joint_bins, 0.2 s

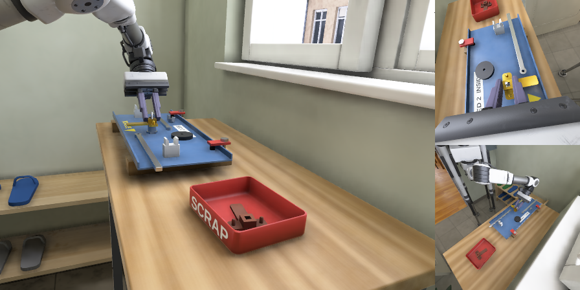R joints 2 115 -106 101 -81 111 160, 652 229 45, 25 -63 -74, -93 -36 -1, 21. Torso joints 541. Camera 789 -559 213, 4 96 -29, 100 -3 5

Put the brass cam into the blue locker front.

128 128 127 129 127 128 129 83 128
